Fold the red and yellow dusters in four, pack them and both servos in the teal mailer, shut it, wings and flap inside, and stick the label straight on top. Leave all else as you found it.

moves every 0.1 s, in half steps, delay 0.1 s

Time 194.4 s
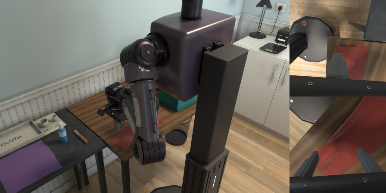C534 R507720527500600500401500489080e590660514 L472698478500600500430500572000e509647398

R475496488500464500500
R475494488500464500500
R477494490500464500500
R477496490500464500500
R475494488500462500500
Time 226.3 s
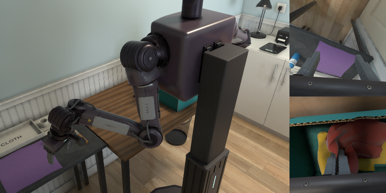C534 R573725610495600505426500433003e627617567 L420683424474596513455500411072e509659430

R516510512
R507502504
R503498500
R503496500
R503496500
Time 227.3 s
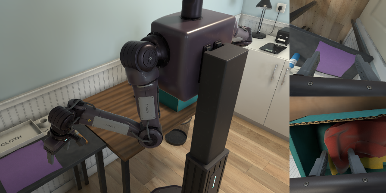C534 R577721614494600506426500433040e630613568 L420683424474596513455500411072e509659430

R483458471503500503500
R471480455504500504500
R464492445504500504500
R464496445504500504500
R479498464
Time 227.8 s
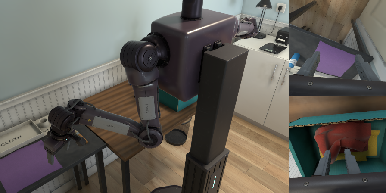C534 R571712605491599510426500433020e634603568 L420683424474596513455500411072e509659430

hold
hold
hold
hold
hold
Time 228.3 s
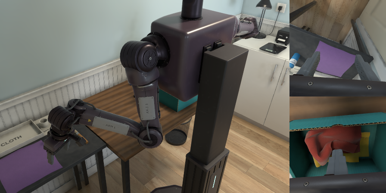C534 R569712601490599511426500433000e634603568 L420683424474596513455500411072e509659430

R513528504
R527558509499500499500
R530568509497500497500
R524562509497500497500
R513552507
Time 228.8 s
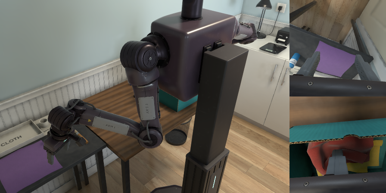C534 R574724603491599509426500433000e633610566 L420683424474596513455500411072e509659430

R502542504
R489528509503500500500
R479514516506500503500
R474504520506500505500
R471498522506500505500
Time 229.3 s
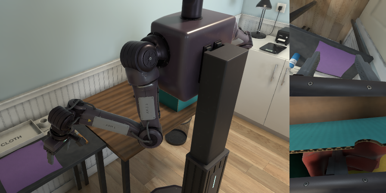C534 R572733606490599511426500433000e629619564 L420683424474596513455500411072e509659430

R468496520506500505500
R467498518506500505500
R464498513507500507500
R462496506510500507500
R462496500510500507500
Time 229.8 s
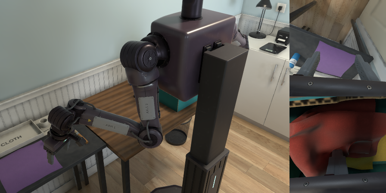C534 R562733612485597516426500433000e626623564 L420683424474596513455500411072e509659430

R462498495509500508500
R461496492507500507500
R463496487506500505500
R464496486506500505500
R468492484506500505500
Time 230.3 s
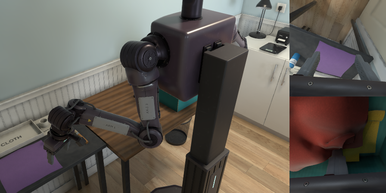C534 R551732610479595523426500432000e624627563 L420683424474596513455500411072e509659430

R479468484
R495446482e519466512
R506430476
R514426464499500499500
R519426447497500497500
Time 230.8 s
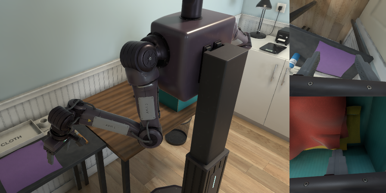C534 R549719605477594525426500433000e628621564 L420683424474596513455500411072e509659430

R520426431496500496500
R516434420496500496500
R512444413497500497500
R507454406
R503462408
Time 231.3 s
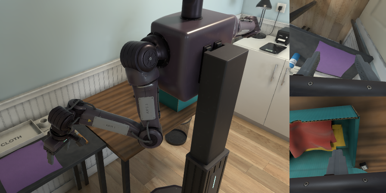C534 R553702584480595523426500433000e635602567 L420683424474596513455500411072e509659430

R502478442
hold
R501500499497500500500
R500500500
hold
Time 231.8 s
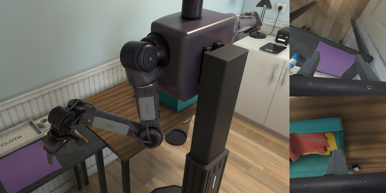C534 R553698574480596522426500433000e636596568 L420683424474596513455500411072e509659430

hold
B502498495
B505496487
B509493477
B512489468
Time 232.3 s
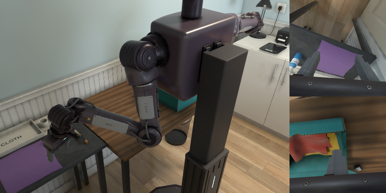C534 R556698575481596522424500435000e637597568 L419683428475596514453501412072e509659432

B516486460
B519484453
B521482446
B523479439
B525477433
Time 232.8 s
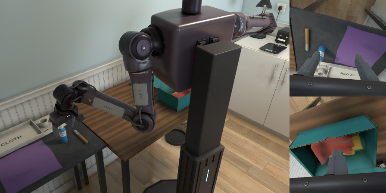C534 R576698587485596525414500449000e653597565 L415684467478596519438501422072e504659452

B526475428
B528474425
B529473422
B529473421
B529472421
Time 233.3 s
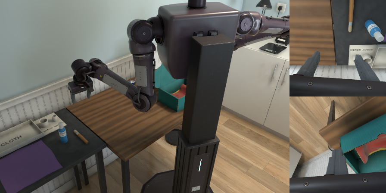C534 R611698596493596528403500476000e678596553 L422683527484596524418500443072e504659486

B529473422
B528474423
B528475426
B526476431
B524478435
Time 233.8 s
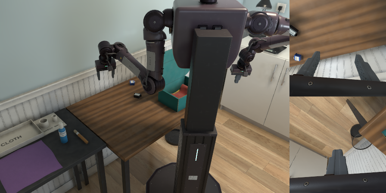C534 R649698595501596529400499505000e701596534 L448683583491596528405500469072e514659522

B522480441
B520483449
B517485456
B514488464
B510491473
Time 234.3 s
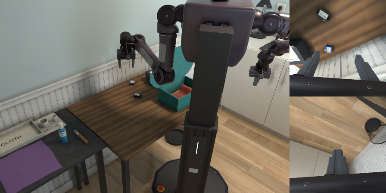C534 R674698588507596529403499525000e713596516 L475683617497596529401500489072e528659544

B507494481
B504497490
hold
hold
hold
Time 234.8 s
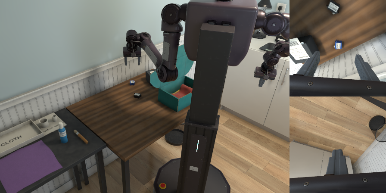C534 R679698585508596528405499530000e715596511 L482683624499596529400500494072e533659550

hold
hold
hold
L494502495499500503500
L486510490494500506500
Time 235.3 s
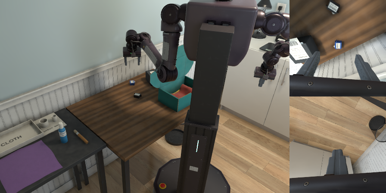C534 R679698585508596528405500530000e715597511 L482683624498596529400500494072e533659550

L476518482488498510500e496498487
L463524476484498517500e497496484
L451528471482500522500e492494475
L445532471482500529500e491492469
L439534471481502533500e488488462
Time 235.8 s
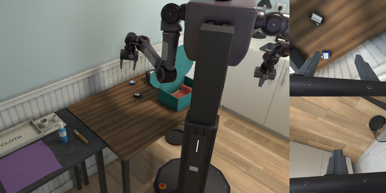C534 R679698585508596528405500530000e715596511 L472690618483597515401484494072e531658546

L437536478484506536500e486486456
L439540485488512537500e486484454
L446542496494516535500e485478450
L461546508503520530500e484474448
L479550521514524525500e482474449
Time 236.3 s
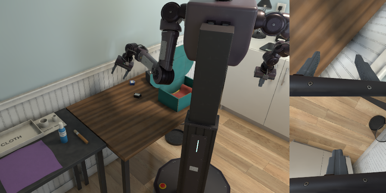C534 R679698585508596528405500530000e715596511 L457701615453588508412452507072e527654535

L499544532525522513500e480474454
L516532539534516500500e476474463
L529520546537508491500e473476473
L536508548538504482500e471478480
L541502546537502476500e470480484
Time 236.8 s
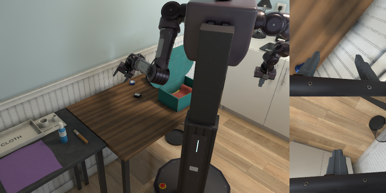C534 R679698585508596528405500530000e715597511 L460710625452579537416446504072e520647524

L547502538533500471500e471482486
L551502530528500468500e471482488
L553502521523500466500e472482490
L552504513517500466500e475482493
L550504506513500467500e477484494
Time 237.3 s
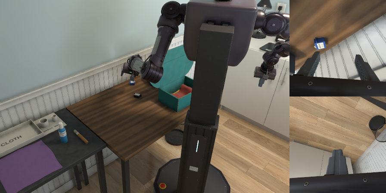C534 R679698585508596528405500530000e715597511 L474711634474577558404473493072e512642520

L544504501510498470500e479486494
L537504497505498475500e482488497
L530502497502500480500e487490498
L522502497502500485500e491494499
L511502496501500491500e494496500
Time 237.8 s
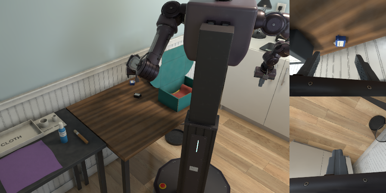C534 R679698585508596528405500530000e715597511 L484712635492578562401497490072e507638519

L503500497501500496500
hold
hold
L491520518
L482542535
